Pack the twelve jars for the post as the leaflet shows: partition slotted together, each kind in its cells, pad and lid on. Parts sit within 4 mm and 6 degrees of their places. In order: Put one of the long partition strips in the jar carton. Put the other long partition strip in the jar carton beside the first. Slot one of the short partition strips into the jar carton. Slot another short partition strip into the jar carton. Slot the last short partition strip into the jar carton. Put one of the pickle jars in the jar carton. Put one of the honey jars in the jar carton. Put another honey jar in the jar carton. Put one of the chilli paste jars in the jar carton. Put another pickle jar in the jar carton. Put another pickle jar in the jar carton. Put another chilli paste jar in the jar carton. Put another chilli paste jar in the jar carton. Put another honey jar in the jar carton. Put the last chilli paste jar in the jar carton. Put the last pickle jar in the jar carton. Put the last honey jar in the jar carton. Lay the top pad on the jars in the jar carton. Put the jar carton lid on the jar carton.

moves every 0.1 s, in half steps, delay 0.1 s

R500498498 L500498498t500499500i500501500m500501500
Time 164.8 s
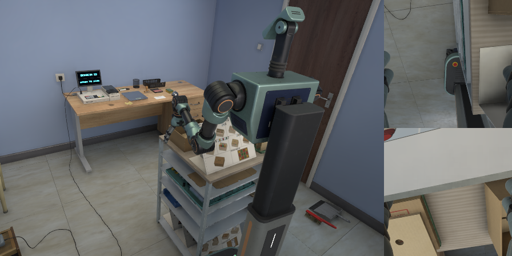C527 R592677638500600500410500457126t500425646i512574647m488574647e623644570 L494686577500600500591500542126t500575645i512426647m488426647e526652509

R502488502504500502500 L502496500502506500500t500491500i500509500m500509500
R506470508510500504500 L502492506504518500500t500488500i500512500m500512500
R513446515518500507500 L503484514506534500500t500489500i500511500m500511500
R517422521528498509500 L505476520508550502500t500492500i500511500m500511500
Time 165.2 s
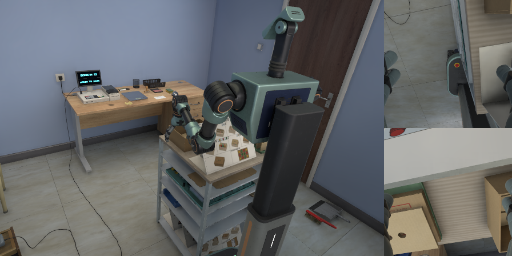C527 R593671641497600507410500457126t500425646i512574647m488574647e625645570 L494684579500600502596499529109t500564646i512438647m488438647e526652509

R525402515536494511500 L505472526510562504500t500493500i500511500m500511500
R534390505542492512500 L507468528512568504500t500494500i500511500m500511500
R537400483540490510500 L507468528512570504500t500494500i500511500m500511500
R540414460538488506500 L505468526512572506500t500494500i500511500m500511500
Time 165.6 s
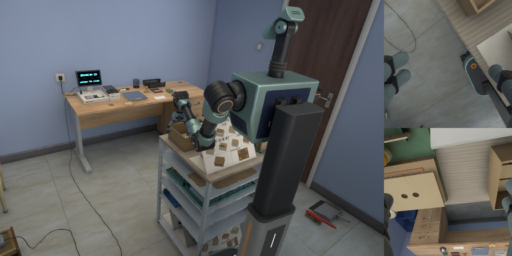C527 R599649642488593535412506453126t500425646i512574647m488574647e635647569 L495678586500599510598502481089t500556646i512450647m488450647e527650513

R543444434532484501500 L505468526512572510500t500493500i500511500m500511500
R542484414522482495500 L505466526512570510500t500492500i500511500m500511500
R540522408508482490500 L505466526512570512500t500491500i500512500m500512500
R538550405498484488500 L503466526511572514500t500491500i500512500m500512500
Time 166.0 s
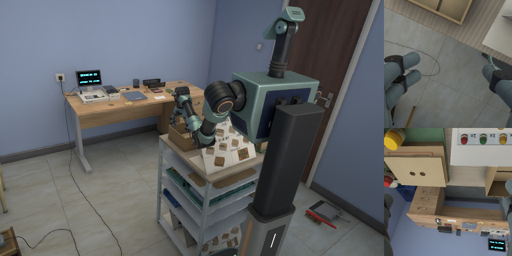C527 R608644626485586549419517444126t500425646i512574647m488574647e652653557 L496671592500598519573513433067t500547646i512463647m488463647e527648516

R534568413488488488500 L503468524511570514500t500491500i500512500m500512500
R533578415483490487500 L501464524511570516500t500491500i500513500m500513500
R533582421480494489500 L501466522511570516500t500489500i500513500m500513500
R535582423480496489500 L501466522511568518500t500488500i500508500m500508500
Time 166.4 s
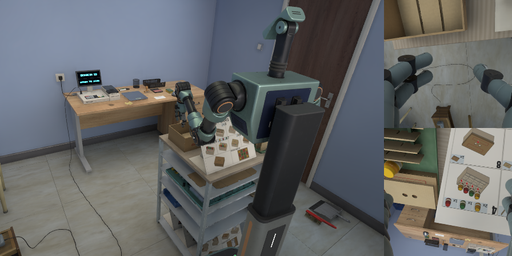C527 R616660608489591539425518436126t500425646i512574647m488574647e666655540 L497664598501596527527526407041t500536646i512478647m488478647e526646519

R535582423478496489500 L501464524513568521500t500487499i500506499m500506499
R537582423476498489500 L503462524513570523500t500487499i500504499m500504499
R537580425476500491500 L503462522513566523500t500495499i500502499m500502499
R539582424476502491500 L501462522513568525500t500493498i500508498m500508498
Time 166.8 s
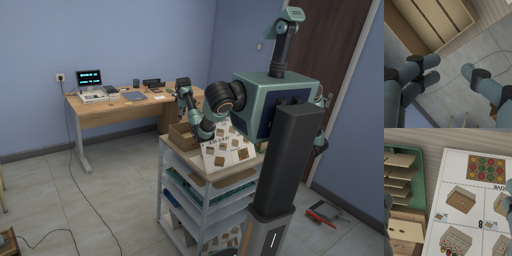C527 R624679591496597523427513433126t500425646i512574647m488574647e676652523 L498656604501593536473535410021t500522645i512484646m488484646e526643523

R541578422478504491500 L501462522511566526500t500496500i500501500m500501500
R541574422478504491500 L503462522511564526500
R541574420478504491500 L505462522513566529500t500497501
R541572420480504493500 L503460522513564531500t500495498i500504499m500504499
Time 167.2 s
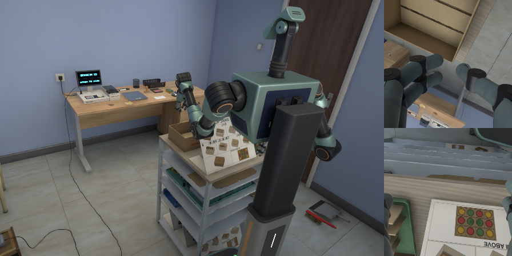C527 R633697573503600506426506433126t500425646i512574647m488574647e682648509 L498648610502590543427531439015t500518645i512486646m488486646e525641526

R543570420482506493500 L503460520513562531500t500488495i500510497m500510497
R545572416482508493500 L505458522513564533500t500500501i500499501m500499501
R541568416486508495500 L505460520513560533500
R542570412486508495500 L505460518513558533500t500506503
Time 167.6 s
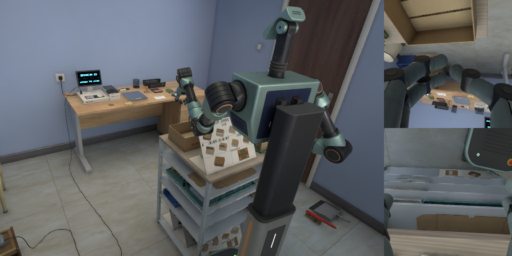C527 R643712556507599493423502437126t500425646i512574647m488574647e686641497 L499639615503587550403513482009t500514645i512488646m488488646e524637529

R540572412490510496500 L504468512511546528500
R535572415496512498500 L502478508507532520500
R523572425502514504500 L500486504504520510500
R506568446510514508500
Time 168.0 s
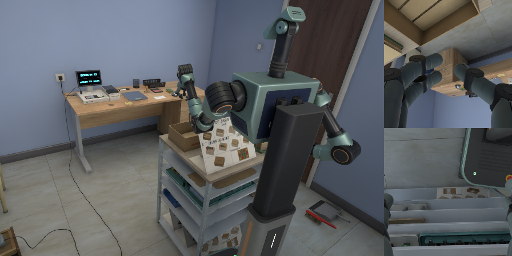C527 R650729537507599488417499444126t500425646i512574647m488574647e684635484 L500634618503584554400498509014t500516646i512486647m488486647e524636531

R491558472516512511500
R480540495518508511500
R482522505514506507500 L500498498
hold
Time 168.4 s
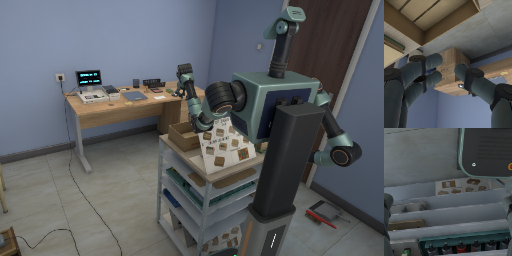C527 R647739535500600499414499450126t500425646i512574647m488574647e679634479 L500634618504584554400498509014t500516646i512486647m488486647e524635531

R500500500502500502500
hold
hold
hold
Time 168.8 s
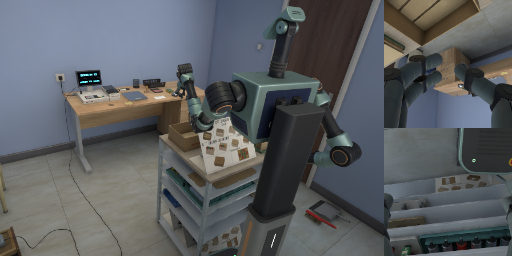C527 R647739535499600500414499450126t500425646i512574647m488574647e679634479 L500634618504584554400498509014t500516646i512486647m488486647e524635531

hold
R498498498
L500498494
hold
hold
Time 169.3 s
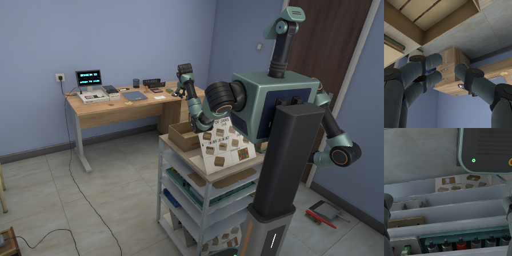C527 R647739535499600500414499450126t500425646i512574647m488574647e679634479 L500634618504584554400498509014t500516646i512486647m488486647e524636531

hold
B499500498
B495497488
B487494470
L504494496502500502500 B480491454
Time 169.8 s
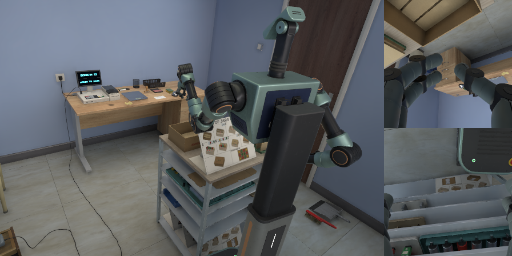C527 R649739533499600500412499452126t500425646i512574647m488574647e681634473 L504635620506584554401499512014t500516646i512486647m488486647e528636532

B476490446
B476490446
B480491453
B487494469
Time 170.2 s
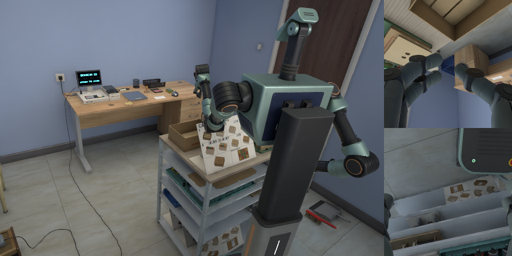C527 R665739515499600500406499466126t500425646i512574647m488574647e686634452 L536633624513584553404497527014t500516646i512486647m488486647e545636534

B496498487
L488506506 B500500491
B502499481
B502497467
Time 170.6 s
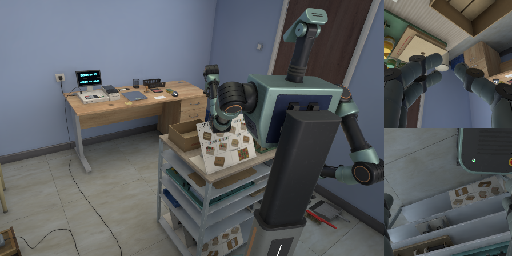C527 R668739511499600500404499471126t500425646i512574647m488574647e686634448 L544634626516584552405498532014t500516646i512486647m488485647e548636536

B501496456
B501494445
B501494436
B501494430
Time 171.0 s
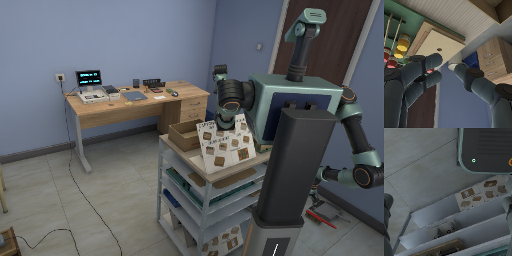C527 R675739502499600500401499486126t500425646i512574647m488574647e683634436 L570634634524584549411498546014t500516646i512485647m488485647e562636546

B501493427
B502493426
B502494425
B502494429
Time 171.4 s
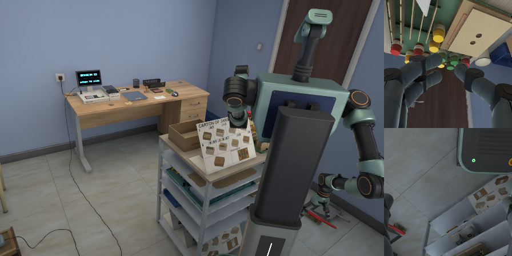C527 R683739487499600500400499508126t500425646i512574647m488574647e676634420 L609634639534584543424498565014t500516646i512485647m488485647e582636555

L498496496500500500500 B501494432
B501494439
B501495448
B501496459
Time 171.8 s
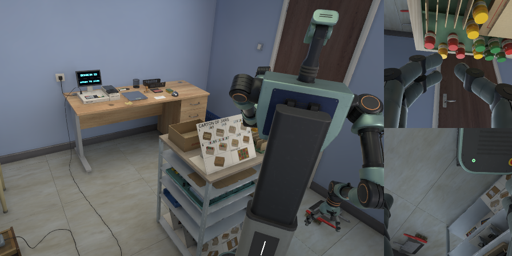C527 R686739473499600501404499528126t500425646i512574647m488574647e667634409 L645634636541584535438498578014t500516646i512485647m488485647e600636559

B501498471
B501499483
R496498500
hold
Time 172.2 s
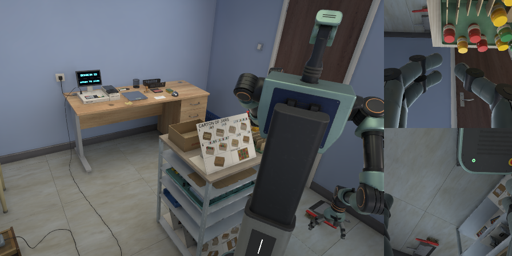C527 R687739467499600501406499535126t500425646i512574647m488574647e664634406 L658634633544584532444498583014t500516646i512485647m488485647e606636559

hold
hold
hold
hold
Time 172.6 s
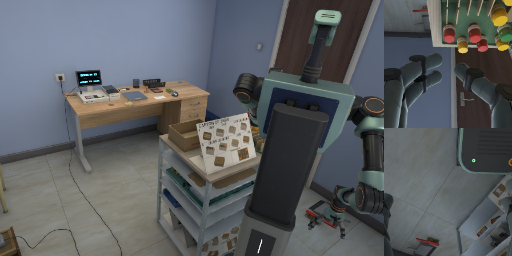C527 R687739467499600501406499535126t500425646i512574647m488574647e664634406 L657634633544584532444498583014t500516646i512485647m488485647e606636559

hold
L498518500498500502500
L498542500494500506500
L498574500488500508500
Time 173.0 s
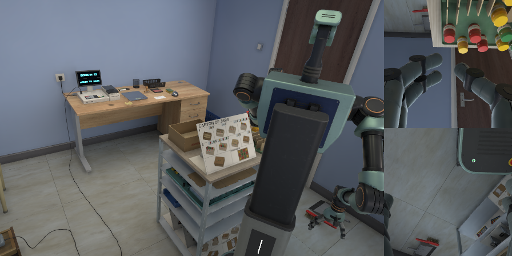C527 R687739467499600501406499535126t500425646i512574647m488574647e664634406 L657637633543585531444498583014t500516646i512485647m488485647e605636559

L500598500486500511500
L500614500483500513500
L502620500481500513500
L500620500481500513500
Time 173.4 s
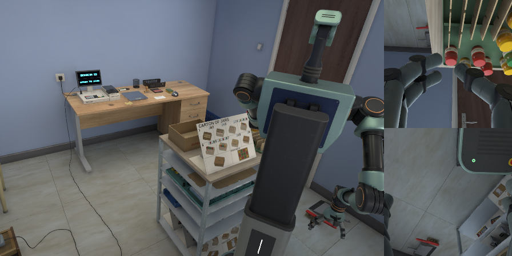C527 R687739467499600501406499535126t500425646i512574647m488574647e664634406 L658659633535591520444503583014t500516646i512485647m488485647e603639558

L500624500481500513500
L500618500486500511500
L498606500490500510500
L498578498
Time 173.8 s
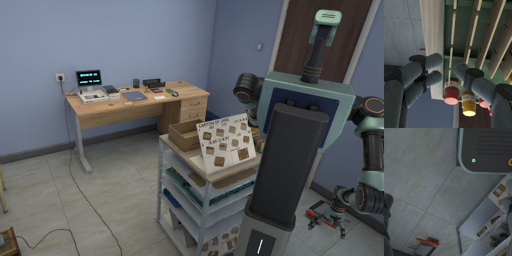C527 R687739467499600501406499535126t500425646i512574647m488574647e664634406 L658687633526596508444508582014t500516646i512485647m488485647e602636561

L498552498
L498526498
hold
hold
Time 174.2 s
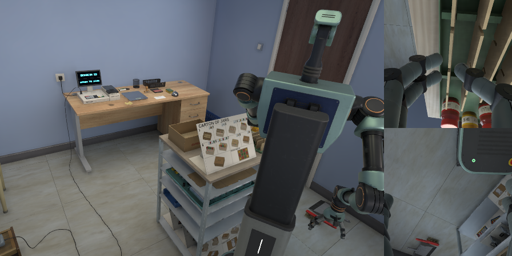C527 R687739467499600501406499535126t500425646i512574647m488574647e664634406 L658697633525597507443509582014t500516646i512485647m488485647e602636561

hold
hold
hold
L500496498
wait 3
L496514496
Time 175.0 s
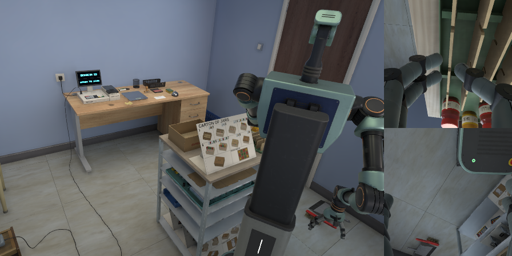C527 R687739467499600501406499535126t500425646i512574647m488574647e664634406 L658697633525597507443508582014t500516646i512485647m488485647e602636561

L494530496498498500500
L492540496
L494538498
L496532498
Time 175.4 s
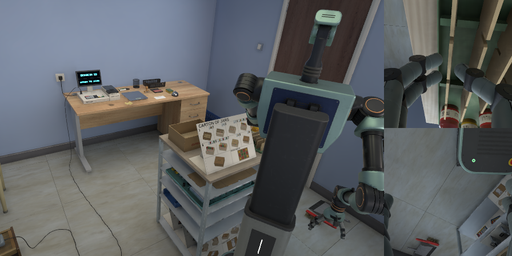C527 R687739467499600501406499535126t500425646i512574647m488574647e664634406 L657705633525597506443509581014t500516646i512485647m488485647e601636562

L498522498t500495500i500505500m500505500
L498510498i500506500m500506500
Lt500495500
Lt500495500i500506500m500506500
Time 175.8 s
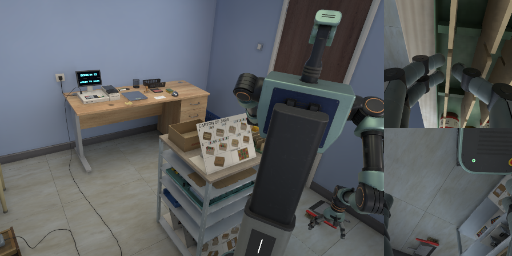C527 R687739467499600501406499535126t500425646i512574647m488574647e664634406 L657708633525597506443509582005t500512646i512490647m488490647e601636563

Lt500495500i500506500m500506500
Lt500499499i500501499m500502499
Lt500490495i500508496m500508496
Lt500480489i500515492m500515492
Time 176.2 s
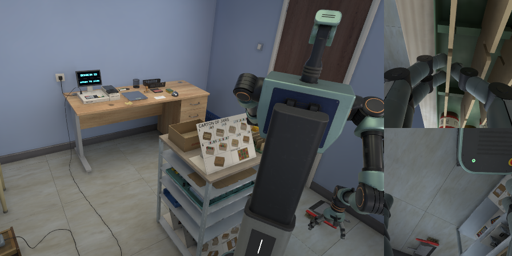C527 R687739467499600501406499535126t500425646i512574647m488574647e664634406 L657708633525597506443509582000t500510646i512493647m488493647e601636562

L498496500t500473484i500520489m500520489
L498482500
L498464498m500521489
L498440496
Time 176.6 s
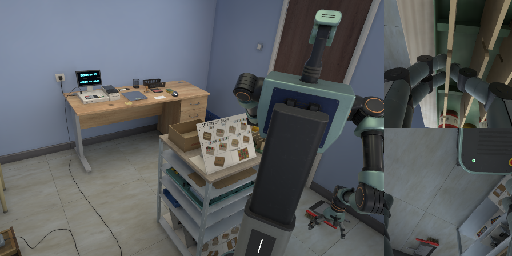C527 R687739467499600500406499535126t500425646i512574647m488574647e664634406 L657704633525597506443509581000t500508645i512494646m488493646e601637562

L498418498i500520490
L500402504
L496400512
L482410537498500500500
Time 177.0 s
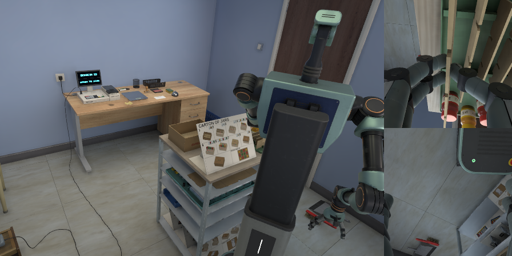C527 R687739467499600501406499535126t500425646i512574647m488574647e664634406 L657685634525597507443509581000t500508645i512494646m488493646e602636562

L464428561496502500500
L437456574494502500500
L415474575492502500500
L397488562492504500500
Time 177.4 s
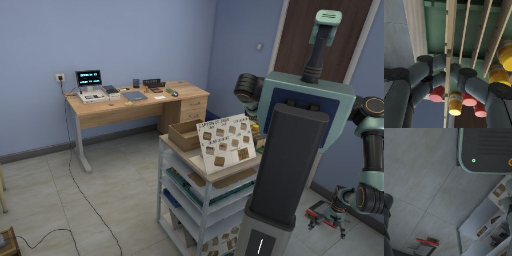C527 R687739467499600500406499535126t500425646i512574647m488574647e664634406 L645674649525597502444513582000t500508645i512494646m488493646e596625576

L386492549492504502500
L383498529492504502500
L383496517494504502500
L382498505494506502500
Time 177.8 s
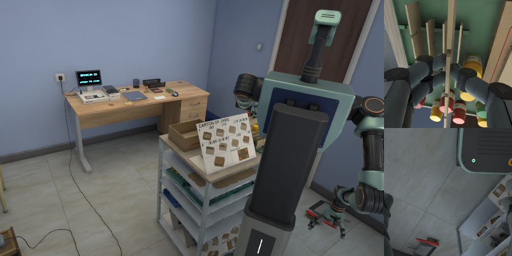C527 R687739467499600501406499535126t500425646i512574647m488574647e664634406 L619674657524597496446517583000t500508645i512494646m488493646e582621583

L380498497494506500500
L378500489496506500500
L381498483498506500500
L379498475498506500500
